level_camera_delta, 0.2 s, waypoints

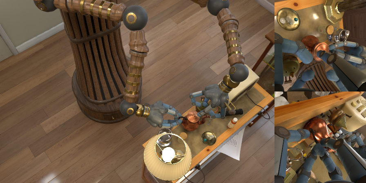R 219 1299 544, 91 42 -1, 42 -91 -1, 22, tips 0 -50 179, 13 0 180, 0 -9 162, -12 0 180. L 320 1240 547, -47 82 -33, -27 -49 -83, 14, tips 0 0 179, 34 0 132, 0 -34 133, -34 0 132. Camera 2253, 1 88 48, 100 -1 0

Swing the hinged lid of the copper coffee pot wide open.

R500500500500500500501t500500499i493500497m500500500r506500498 L499501500500500500501t500500500i500500500m500500500r500500500
